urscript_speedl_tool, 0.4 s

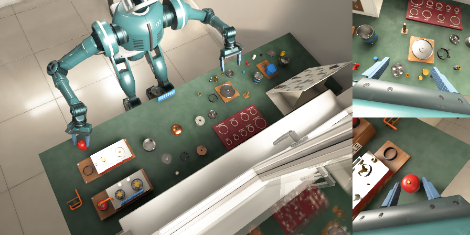R -396 1246 363, -6 81 -58, -99 1 11, 57. L 456 1174 869, 25 82 -51, -89 0 -45, 110. Base. Camera 1299, 9 92 39, 100 -9 0

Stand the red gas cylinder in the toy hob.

speedl(in_tool([0.001, 0.001, 0.000, 0.00, 0.00, 0.00]), a=5) # right
rq_move(160) # right
speedl(in_tool([0.000, 0.000, 0.000, 0.00, 0.00, 0.00]), a=5) # left
rq_move(0) # left
set_base([0.000, 0.000, 0.000])
